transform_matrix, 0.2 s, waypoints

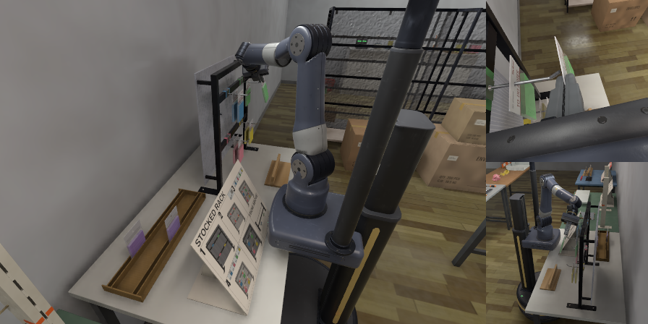R 354 -450 478, -12 -79 -60, -97 -4 25, 1. Base. Camera 87 706 749, 25 -81 -53, -95 -30 1
matrix: 0.222 -0.967 -0.123 0.354 -0.614 -0.041 -0.788 -0.450 0.757 0.251 -0.603 0.478; gripper: 0.001
base: 0.000 0.000 0.000

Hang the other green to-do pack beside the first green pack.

matrix: 0.224 -0.966 -0.128 0.362 -0.612 -0.037 -0.790 -0.450 0.759 0.256 -0.599 0.472; gripper: 0.000
